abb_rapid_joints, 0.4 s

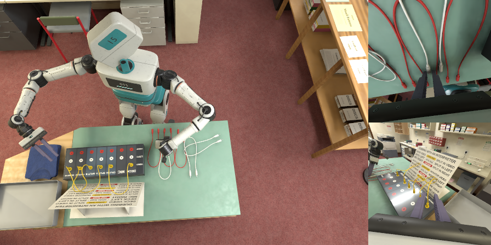R joints 82 63 -70 77 -50 60 -54, 616 -272 198, 46 75 -48, 85 -53 0, 26. L joints 103 59 -114 103 -62 95 52, 325 290 18, -49 -11 -86, 21 -98 0, 17. Torso joints 355. Base. Camera 779 458 1507, -37 -6 -93, -21 98 2
T_ROB_R: MoveAbsJ [82.0,63.3,-70.2,77.1,-49.5,59.6,-54.2], vmax, fine, tool0;
T_ROB_R: g_MoveTo 25.9;
T_ROB_L: MoveAbsJ [102.8,59.1,-113.5,102.8,-62.0,94.8,52.1], vmax, fine, tool0;
T_ROB_L: g_MoveTo 17.0;
Set_torso [355.2];
Set_base [0.0,0.0,0.0];

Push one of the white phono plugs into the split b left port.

T_ROB_L: MoveAbsJ [101.7,56.5,-113.0,97.1,-62.0,95.8,49.1], vmax, fine, tool0;
Set_base [-0.1,0.0,0.0];
